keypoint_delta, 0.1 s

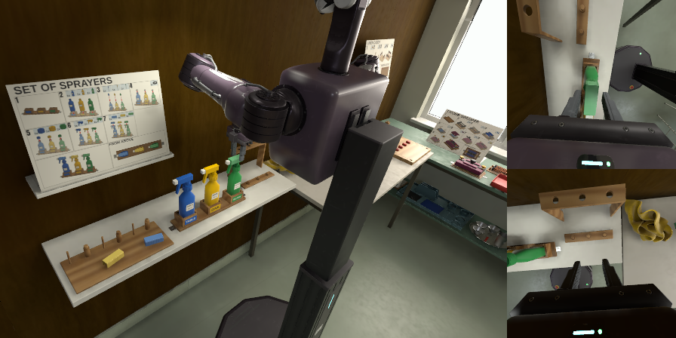R 191 639 1269, -13 98 13, 72 0 70, 40. L 18 650 1121, 2 100 -1, 70 -2 -71, 40. Base. Camera 1691, 7 53 84, 99 -13 0

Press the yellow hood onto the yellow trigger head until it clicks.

R500500500500500500500500500 L492478476502499502502500501 B500500500
